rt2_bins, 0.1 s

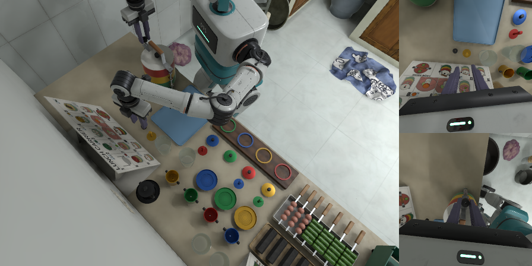R 357 -162 211, 0 0 -100, -97 -23 0, 25. L 540 200 178, 0 0 -100, -53 85 0, 36. Base. Camera 568 676 1045, -23 -34 -91, -88 48 4

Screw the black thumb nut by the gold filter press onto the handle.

0 128 128 125 128 128 128 255 128 128 128 128 128 128 182 128 128 128
